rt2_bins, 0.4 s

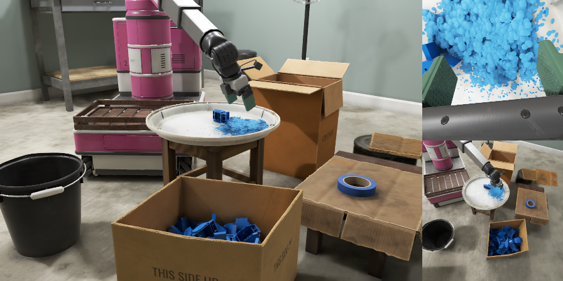R 668 457 433, -27 31 -91, 81 58 -4, 94. Camera 1946 409 733, -94 -4 -33, -4 100 -1

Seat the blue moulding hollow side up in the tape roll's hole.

0 99 64 124 144 132 156 1
